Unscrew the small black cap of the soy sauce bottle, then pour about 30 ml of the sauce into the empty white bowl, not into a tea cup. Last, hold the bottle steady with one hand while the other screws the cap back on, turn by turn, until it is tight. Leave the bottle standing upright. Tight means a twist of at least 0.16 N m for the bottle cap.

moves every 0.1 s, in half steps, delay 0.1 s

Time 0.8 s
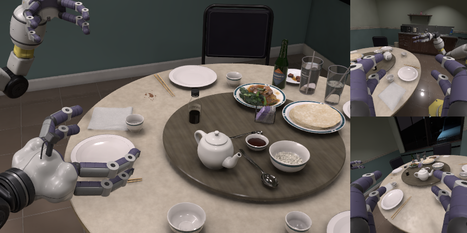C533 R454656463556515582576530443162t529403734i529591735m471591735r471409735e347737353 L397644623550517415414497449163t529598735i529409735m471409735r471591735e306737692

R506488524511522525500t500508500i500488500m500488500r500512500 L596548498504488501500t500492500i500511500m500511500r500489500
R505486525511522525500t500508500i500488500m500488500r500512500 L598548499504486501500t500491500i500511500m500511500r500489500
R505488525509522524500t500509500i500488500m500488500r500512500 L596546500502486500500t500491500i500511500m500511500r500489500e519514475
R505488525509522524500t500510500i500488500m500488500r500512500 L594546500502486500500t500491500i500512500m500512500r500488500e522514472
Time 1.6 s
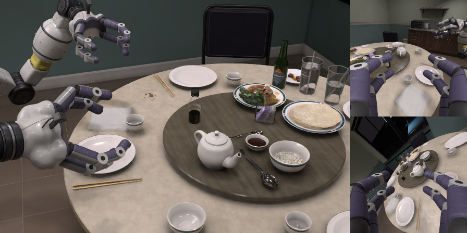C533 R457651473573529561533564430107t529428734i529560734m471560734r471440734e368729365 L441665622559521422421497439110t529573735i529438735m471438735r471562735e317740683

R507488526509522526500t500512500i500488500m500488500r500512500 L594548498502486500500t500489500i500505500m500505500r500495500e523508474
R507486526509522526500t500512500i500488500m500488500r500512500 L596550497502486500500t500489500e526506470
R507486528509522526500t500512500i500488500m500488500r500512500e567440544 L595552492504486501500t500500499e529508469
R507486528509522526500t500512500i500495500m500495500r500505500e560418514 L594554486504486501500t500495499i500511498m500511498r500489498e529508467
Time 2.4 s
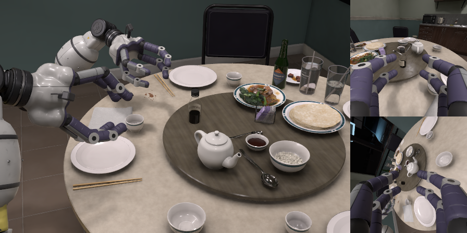C533 R461647484576553539476578442054t529459734i529538734m471538734r471462734e398695379 L485690616568524431429499430079t529554735i529450734m471450734r471550734e334741667

R506486524509518524500t500503499i500496499m500496499r500504499e532410502 L569560461502488500500t500501500e519516455
R508488522510516522500t500510499i500491498m500491498r500509498e526424505 L561556461502488500500e514516458
R505492515509512518500t500499501i500504501m500504501r500496501e516446503 L541540467e509514467
R502494509506506511500t500499502i500507502m500507502r500492502e507464497 L525526478502494500500e504510478
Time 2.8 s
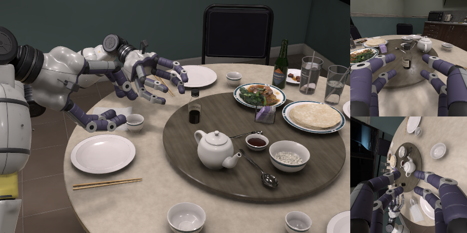C533 R463645488572562532457576451038t529465733i529529732m471529732r471471732e404681381 L497701609571525434432499427085t529555735i529445735m471445735r471555735e338743660

R501498504r500491502e501482496 L512514490
R500500500502498500500i500505501m500505501e497496493 L503504496
hold
R500500502
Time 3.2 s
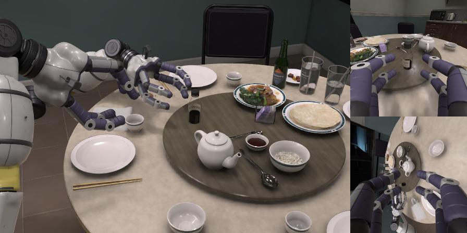C533 R463644489570564532453575453049t529463735i529537734m471537734r471462734e405676380 L500704607572526436434500425085t529555735i529445735m471445735r471555735e339744657

hold
R500500500500500500500
hold
Le492486531
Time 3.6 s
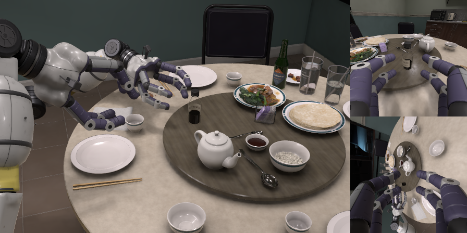C533 R463644489570564532453575453049t529463735i529538734m471538734r471462734e405676380 L500704607572526436434500425085t529555735i529445735m471445735r471555735e339744657

Le484474560
L500498502e482466570
Le483466566
Le485462564
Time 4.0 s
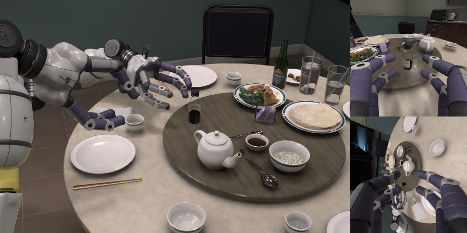C533 R463644489570564532453575453049t529463735i529538734m471538734r471462734e405676380 L500704607573526437434500425085t529555735i529445735m471445735r471555735e336740667

Le486460562
Le486458558
Le489454557
Le489452555
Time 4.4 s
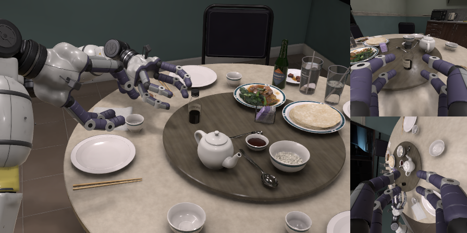C533 R463644489570564532453575453049t529463735i529538734m471538734r471462734e405676380 L500704607573526437434500425085t529555735i529445735m471445735r471555735e333731681

Le492452549
Le493450547
Le493448546
Le496448542
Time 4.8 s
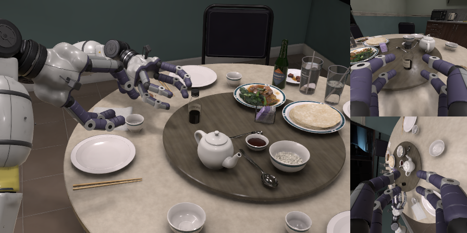C533 R463644489570564532453575453049t529463735i529538734m471538734r471462734e405676380 L500704607573526437434500425085t529555735i529445735m471445735r471555735e331717694

Le497448538
Le498452532
hold
hold
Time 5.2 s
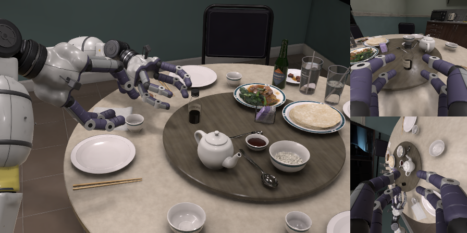C533 R463644489570564532453575453049t529463735i529538734m471538734r471462734e405676380 L500704607573526436434500425085t529555735i529445735m471445735r471555735e331709700

hold
hold
R500500500502502500500e498492491 L507504495t500498500i500503500m500503500r500497500
R500500500504504503500e498486489 L515512487t500489500i500510500m500510500r500495500
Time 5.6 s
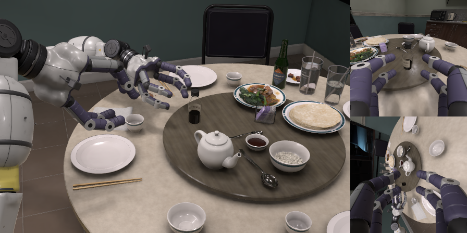C533 R463644489570563532453575454049t529463735i529538734m471538734r471462734e404675379 L500704607572526436434500425084t529555735i529445735m471445735r471555735e331709700

R500500500506506503500e498486489 L527520477t500490500i500505500m500505500r500495500
R500500500509506504500e495486485 L539526469t500495500i500506500m500506500r500495500
R500500500511508504500e492480476 L545528466t500498500i500504500m500504500r500494500
R500500498513510507500e492476470 L543526466i500502500m500502500r500498500
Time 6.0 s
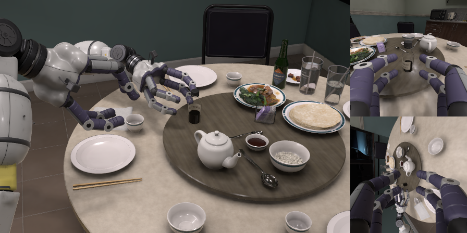C533 R463644489570564532449576460050t529463735i529538734m471538734r471462734e404672377 L507709601572526435433500426068t529546735i529452735m471452735r471549735e336711695

R498498500515512507500e491468472 L536522472t500495499i500505499m500505499r500495499
R500498500515512507500e491474472 L529518479t500499500i500501500m500501500r500498500
R500498498513510505500 L521512486t500501500
R498500498511508504500 L514512489i500499500m500499500
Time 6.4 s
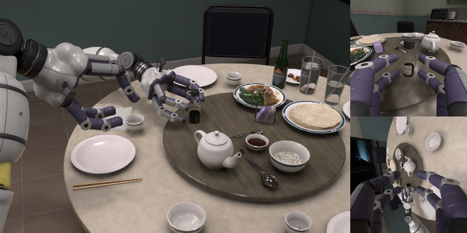C533 R463644489571563531442577475050t529463735i529538734m471538734r471462734e402666372 L515713595572526435433499426062t529544734i529456735m471456735r471545735e344713686

R500502502507504504500 L510508492
R500498502504502503500
R500498500 L502500500
R500500500
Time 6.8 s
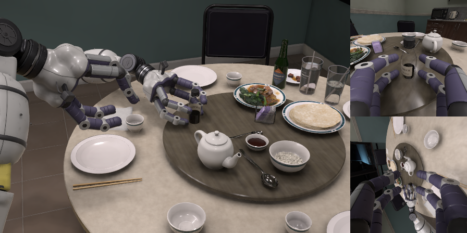C533 R463644489570564532439577480050t529463735i529538734m471538734r471462734e402667372 L516715594572526436434500425064t529545734i529455735m471455735r471545735e345714685

hold
hold
Lt500495500i500505500m500505500r500494500
hold
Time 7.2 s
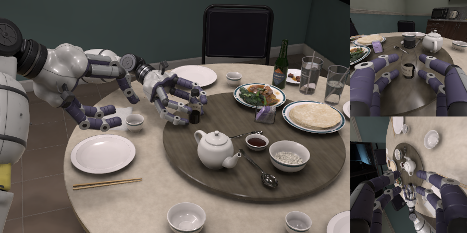C533 R463644489570564532439577480050t529463735i529538734m471538734r471462734e402667372 L516715594572526436434500425063t529544734i529455735m471455735r471545735e345714685

Lt500495500i500505500m500505500r500494500
Lt500495500i500505500m500505500r500494500
Lt500495500i500505500m500505500r500495500
Lt500495500i500505500m500505500r500495500
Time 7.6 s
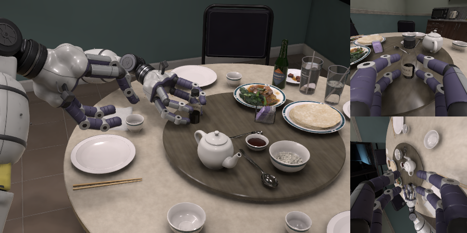C533 R463644489570564532439577480050t529463735i529538734m471538734r471462734e402667372 L516715594572526436434500425049t529537734i529462734m471462734r471537735e345714685

Lt500495500i500505500m500505500r500494500
Lt500497499i500505499m500505499r500494498
Lt500490496i500516495m500516495r500484494
Lt500482493i500527490m500527490r500474490
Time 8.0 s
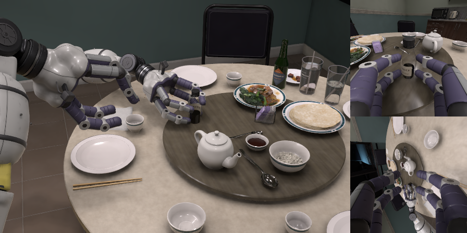C533 R463644489570564532439577480050t529463735i529538734m471538734r471462734e402667372 L516715594572526436434500425044t529534735i529465735m471464735r471534735e345714685

Lt500480493i500530489m500530489r500471489
R501500504502504502500e501486496 L500496500m500530489
R504498509503508505500e504470501 L500490500t500482494
R507496516504514509500e510454512 L500476500
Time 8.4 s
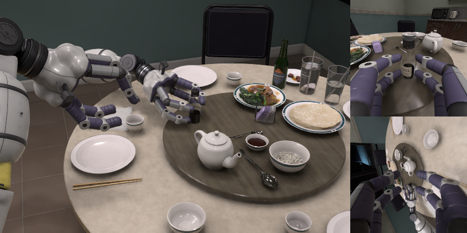C533 R463644490570565531437576482050t529463735i529538734m471538734r471462734e403664372 L516714594572526436434500425041t529533734i529466734m471465734r471533734e346713685

R510498522506520513500e516444523 L498464498
R513498529507524516500e519438536 L493446493
R514496531509528518500e520436543 L485436481
R516494532509528518500e518432544 L472438458502502500500e507480507
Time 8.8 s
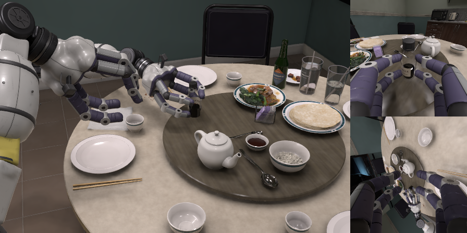C533 R466644496567571522427568499050t529463735i529538734m471538734r471462734e407650380 L515703592573526436434500425038t530531733i529467734m471467734r471532734e347709687

R516494532509528518500e513432545 L456452434e501478515
R516496532509528518500e512438545 L446476420502502500500
R516496534509530518500e509436547 L439486415500504500500
R514496531509528516500e506440544 L439496415500506502500
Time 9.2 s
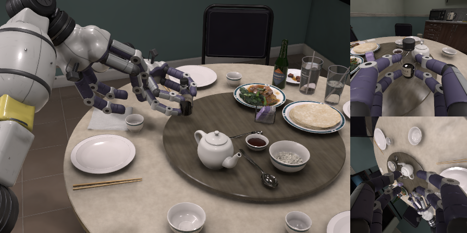C533 R469644502559580512420556521050t529463735i529538734m471538734r471462734e410636390 L504696576572527436434501425038t530531733i529467734m471467734r471532734e347706689

R516496532509528516500e504442544 L438496410
R516496532509528518500e501444545 L440496413500506500500
R516496532511528516500e499446545 L440496413500506500500
R516498532509528516500e498452542 L441498415500506502500
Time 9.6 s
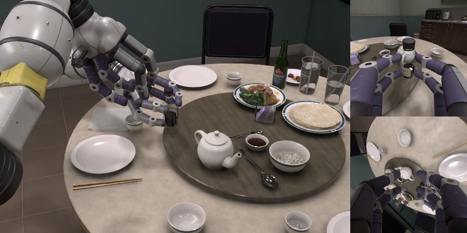C533 R473644509549587504421543543050t529463735i529538734m471538734r471462734e410623401 L490696556570528435432501427038t530531733i529467734m471467734r471532734e348711685

R517500530509528516500e496452542 L440496411500506502500
R515502529509526516500e495458538 L442496413502506502500
R513506527511528516500e495462538 L441498415502506502500
R513512529511528514500e493464535 L446496422
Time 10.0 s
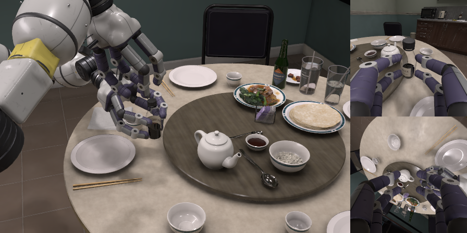C533 R475644515538592501426530561050t529463735i529538734m471538734r471462734e410615410 L479695539568529433430500429038t530531733i529467734m471467734r471532734e350715679

R511514529509528514500e493468535 L456496434500504500500
R509518526509528516500e493474533 L468496453
R509522526511528516500e494476531 L481498472500504502500
R508528524511528516500e497486528 L492502488
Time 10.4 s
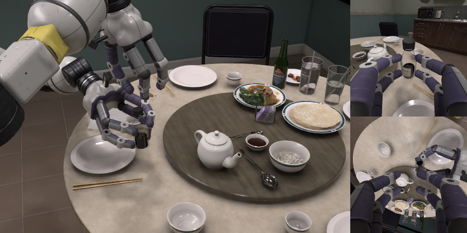C533 R477649521523597500442514580050t529463735i529538734m471538734r471462734e408606422 L470695526567530432429500429038t530531733i529467734m471467734r471532734e353720671

R506530524509528514500e501502525 L498500498
R502532519510524512500
R501532516508520512500
R502524511506516509500
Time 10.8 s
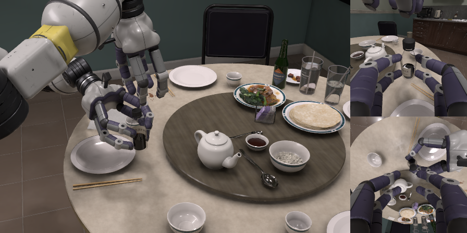C533 R477655526513599503456504590050t529463735i529538734m471538734r471462734e409607426 L469695526567530432429500430038t530531733i529467734m471467734r471532734e353720671

R500516508503508505500
hold
R500500502500500500500
hold
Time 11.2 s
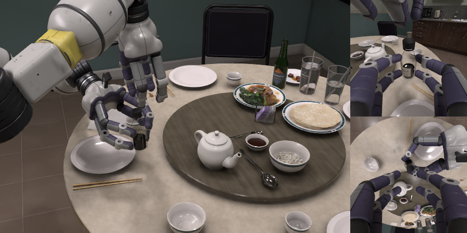C533 R477658527510599504461500592050t529463735i529538734m471538734r471462734e410610429 L469695526566530432428500430038t530531733i529467734m471467734r471532734e353720671

L500500500
Rt500506500i500495500m500495500r500504500
R498506500498500498500
R497516504t500505500i500495500m500495500r500504500 L500500500500498500500
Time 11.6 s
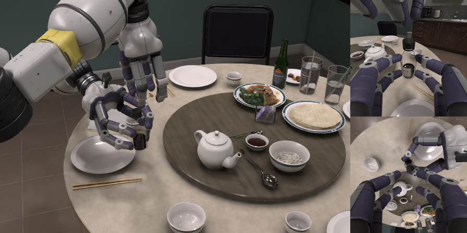C533 R477658527510599504461500592044t529466735i529535734m471535734r471464734e410610429 L469695526566530432428500430038t530531733i529467734m471467734r471532734e353720671

R495528507497500495500t500501500i500499500m500499500r500500501
R495536507495500495500t500504499i500496499m500496499r500504499
R495540507494500497500t500501500i500498500m500498500r500503500
R499536506496500497500t500503499i500496499m500496499r500504499
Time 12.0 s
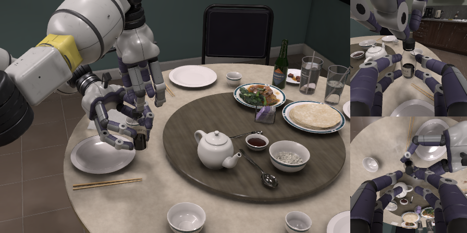C533 R476664528513599500461505592035t529471734i529531734m471531734r471468734e410611428 L469695526567530432429500430038t530531733i529467734m471467734r471532734e353720671

R500530502t500498500i500500501m500500501r500501500
R500520498
R500512498
R500508500
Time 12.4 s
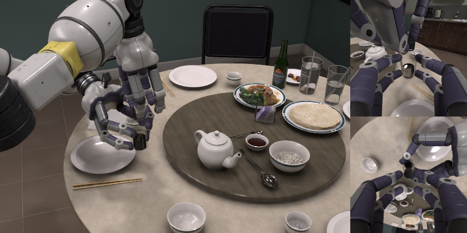C533 R476671528514599499462506592036t529469734i529531735m471531735r471469734e411614428 L469695526567530432429500430038t530531733i529467734m471467734r471532734e353720671

hold
hold
hold
R500500500t500504501i500494500m500494500r500504501
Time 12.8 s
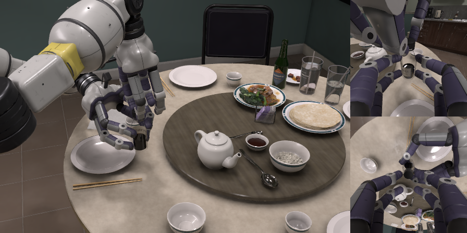C533 R476671529514599499461506592036t529469734i529531735m471531735r471469734e411615427 L469695526567530432429500430038t530531733i529467734m471467734r471532734e353720671

Rt500504501
Rt500505500i500494500m500494500r500505500
Rt500507500i500499500m500494500r500506500
Rt500502500m500494500r500506500
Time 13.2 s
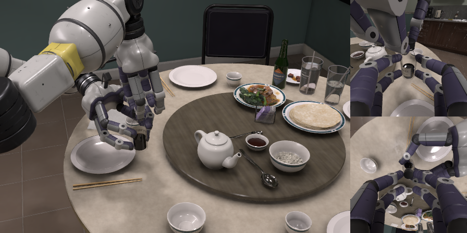C533 R476671529514599499461506592026t529474735i529526735m471524735r471475735e411615427 L469695526567530432429500430038t530531733i529467734m471467734r471532734e353720671

Ri500499499m500494500r500505500
Rt500500499m500494500r500506500
Rm500494500r500506500
Rm500494499r500506499
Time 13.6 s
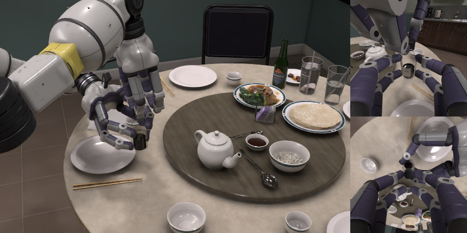C533 R476671529514599499461506592027t529474735i529527735m471517735r471481735e411615427 L469695526567530432429500430038t530531733i529467734m471467734r471532734e353720671

Rm500494500r500506500
Rm500495500r500505500
Rr500505500
Rt500505498i500494498m500495497r500505498
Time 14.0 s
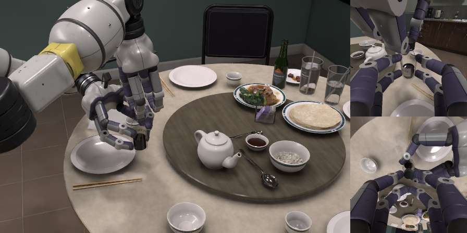C533 R476671529514599499461506592027t529474735i529527735m471511735r471488735e411615427 L469695526567530432429500430038t530531733i529467734m471467734r471532734e353720671

Rt500513495i500483494m500484492r500515492
Rt500520492i500472489m500474486r500525487
Rt500521492i500470488m500472486r500527486
R500500502500496500500
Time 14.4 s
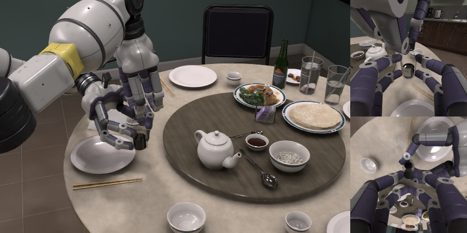C533 R476671529514599499462506592023t530476734i529525734m471509733r471490733e411615427 L469695526567530432429500430038t530531733i529467734m471467734r471532734e353720671

R497500504500486502500m500473486
R497498506500474502500
R496498507498464502500
R495500507498456502500
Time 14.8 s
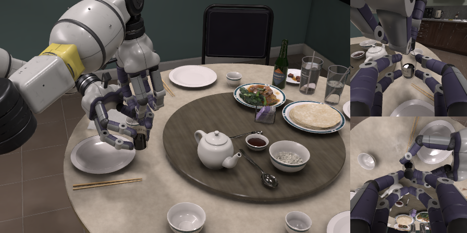C533 R476671530513599501446506584023t530476734i529525734m471509733r471490733e411615427 L469695526567530433429500429038t530531733i529468733m471467733r471533734e353721671

R492500509498448502500
R488500508497440504500
R486500509497432504500
R486500508497428504500
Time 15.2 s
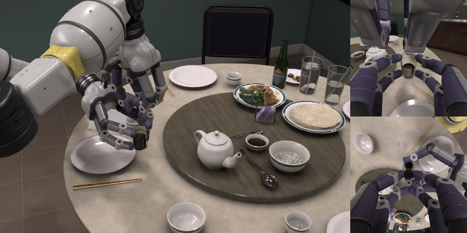C533 R473671532510599505415506552022t531477734i529525734m471509733r471490733e412618427 L469695526568530433430500429038t530532733i529468733m471467733r471533734e353721670

R485500505497428504500
R485500503497430504500
R485500501497430504500
R484500499495430503500
